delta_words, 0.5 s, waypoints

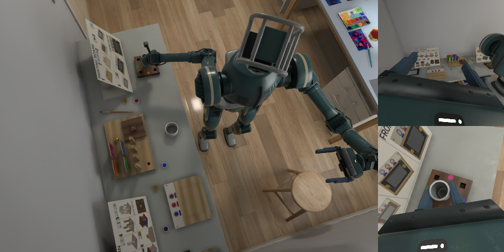R -246 1468 923, -44 76 49, 74 -1 68, 37. L 548 994 161, -99 7 -9, -7 24 97, 110. Base. Camera 1571, 2 95 30, 100 -3 0

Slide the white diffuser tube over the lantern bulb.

R right 1 down 12 tipaway 0 close 5 L right 0 B500500500
